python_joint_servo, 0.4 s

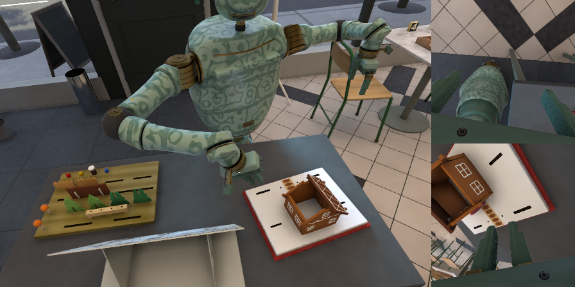R joints 99 59 -94 110 124 -70 98, 483 -182 153, 9 50 -86, -50 -73 -47, 17. L joints 139 103 -113 132 147 -138 145, 298 433 200, 0 0 -100, 88 -48 0, 110. Torso joints 296. Base. Camera 869 -467 763, -67 28 -69, 45 89 -7
right.servo_j([1.724, 1.026, -1.642, 1.927, 2.159, -1.221, 1.704])
right.gripper.move(0.017)
left.servo_j([2.419, 1.796, -1.967, 2.303, 2.568, -2.401, 2.532])
left.gripper.move(0.110)
torso.move(0.296)
base.move(0.000, 0.000, 0.000)

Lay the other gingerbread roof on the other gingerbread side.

right.servo_j([1.831, 1.246, -1.731, 2.100, 2.154, -1.467, 2.008])
left.servo_j([2.419, 1.796, -1.967, 2.304, 2.568, -2.401, 2.533])
